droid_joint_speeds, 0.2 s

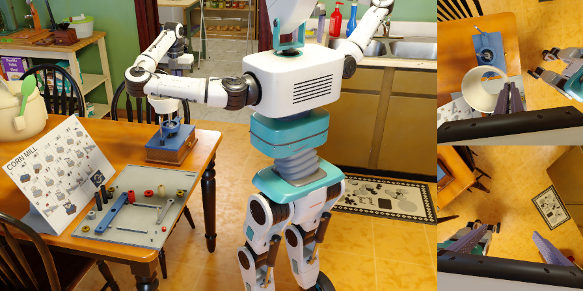R joints -9 128 32 100 -49 100 -152, 365 -355 1215, 0 0 -100, 0 -100 0, 128. L joints 101 57 -78 109 104 -108 9, 406 270 1095, -1 -1 -100, -72 -70 1, 6. Torso joints 392. Base. Camera -1022 916 1732, 76 -43 -49, -51 -86 -3

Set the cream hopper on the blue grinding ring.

[-0.01, 0.00, 0.00, -0.01, 0.00, 0.00, -0.01, 0.00, 0.16, -0.66, -0.33, -0.79, -0.14, 0.14, -0.22, 1.00, -0.001, 0.000, 0.000, 0.00]
